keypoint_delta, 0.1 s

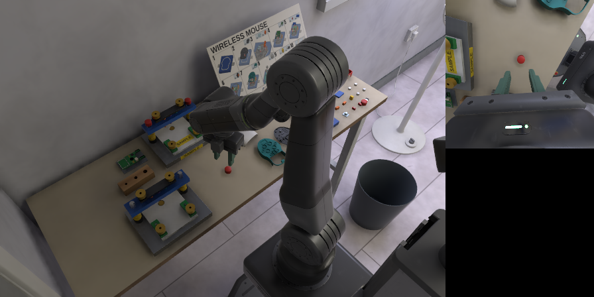R -17 864 668, 0 100 -1, 85 0 -52, 39. Base. Camera 945, -2 77 63, 100 2 0

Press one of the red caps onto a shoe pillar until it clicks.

R512523507503501505498501497 B500500500
